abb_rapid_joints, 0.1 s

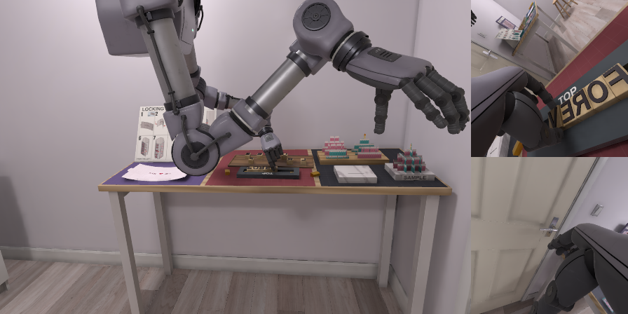R joints 5 0 128 -29 -88 43, 464 -353 354, 32 -3 -95, 60 -76 23, 96, tips 15 -12 123, 26 105 124, 5 106 125, -16 106 122, -40 102 103. L joints -9 38 82 88 -71 -118, 337 394 39, 29 -12 -95, 4 99 -11, 17, tips 15 -24 124, 22 -66 126, 5 -45 62, -12 -43 56, -28 -40 51. Torso joints 697. Base. Camera 178 -827 462, 0 96 -29, 100 -2 -6
T_ROB_R: MoveAbsJ [5.3,-0.1,128.0,-28.8,-88.4,43.5], vmax, fine, tool0;
T_ROB_R: g_MoveTo 96.0;
T_ROB_R: Set_thumb [15.0,-12.0,123.1];
T_ROB_R: Set_index [25.9,105.4,124.4];
T_ROB_R: Set_middle [5.0,106.3,125.3];
T_ROB_R: Set_ring [-16.1,106.2,121.7];
T_ROB_R: Set_little [-39.7,102.0,103.2];
T_ROB_L: MoveAbsJ [-9.2,38.1,81.7,87.9,-71.0,-117.9], vmax, fine, tool0;
T_ROB_L: g_MoveTo 17.1;
T_ROB_L: Set_thumb [14.5,-23.6,124.3];
T_ROB_L: Set_index [22.2,-66.2,125.8];
T_ROB_L: Set_middle [5.0,-45.2,62.2];
T_ROB_L: Set_ring [-11.8,-42.7,55.8];
T_ROB_L: Set_little [-27.8,-40.2,50.9];
Set_torso [697.2];
Set_base [0.0,0.0,0.0];

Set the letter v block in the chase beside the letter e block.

T_ROB_L: MoveAbsJ [-8.9,37.6,81.0,87.6,-71.1,-118.4], vmax, fine, tool0;
T_ROB_L: g_MoveTo 1.8;
T_ROB_L: Set_thumb [18.0,-40.9,120.2];
T_ROB_L: Set_index [21.2,-49.2,120.4];
T_ROB_L: Set_middle [5.0,-44.3,62.8];
T_ROB_L: Set_ring [-11.6,-42.7,55.7];
T_ROB_L: Set_little [-27.5,-40.3,50.9];
